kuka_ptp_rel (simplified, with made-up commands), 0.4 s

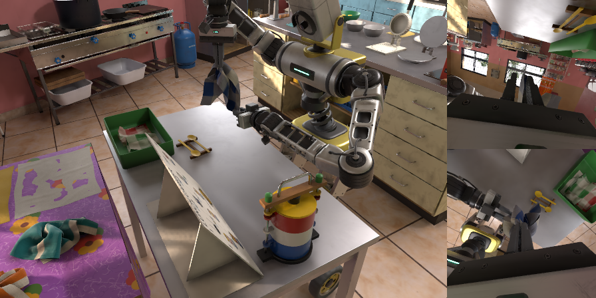R joints 139 32 -103 95 -48 100 18, 372 -119 382, 0 0 -100, 70 -71 0, 2. L joints 63 37 -82 124 95 -19 -28, 307 -101 192, -6 -98 -20, 100 -6 0, 20. Torso joints 427. Base. Camera 920 800 757, -43 -71 -56, -84 53 -4

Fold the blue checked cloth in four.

R: GRIP(0.8)
L: PTP_REL {A1 -0.01, A2 -0.12, A3 -0.01, A4 -0.05, A5 -0.11, A6 -0.02, A7 0.09}
L: GRIP(11.2)
